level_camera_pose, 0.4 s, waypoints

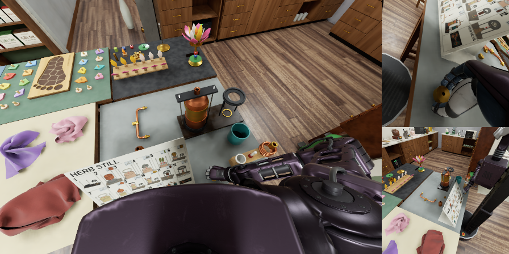R 116 697 78, 1 100 0, -98 0 19, 34, tips 13 16 104, 18 62 105, 4 62 105, -10 63 102, -23 64 92. Base. Camera 712, 0 88 48, 100 0 0
R529674270501600500402500519034t500500500i500500500m500500500r500500500l500500500 B500500500

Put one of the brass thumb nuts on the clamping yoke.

R529674270500600500402500519020t499506500i500492500m500492500r500492500l500492500
